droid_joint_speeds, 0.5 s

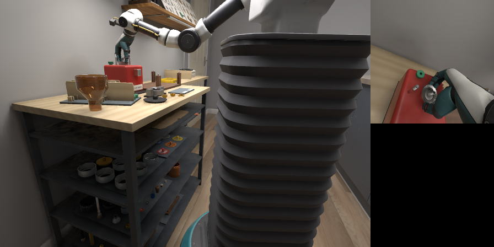R joints 46 17 65 -7 -79 30, 621 -446 1013, -1 -2 -100, 76 -65 0, 45, tips 17 16 125, 24 76 125, 6 76 125, -10 43 56, -22 41 51. Torso joints 417. Base. Camera 256 624 1025, 2 -95 -32, -100 -3 2

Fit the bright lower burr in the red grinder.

[0.00, 0.00, 0.00, 0.00, 0.00, 0.00, 0.46, -0.006, -0.099, 0.034, 0.007, 0.058, 0.014, 0.000, 0.053, 0.016, 0.000, 0.000, 0.000, 0.000, 0.000, 0.000, 0.000, 0.000, 0.000, 0.000]
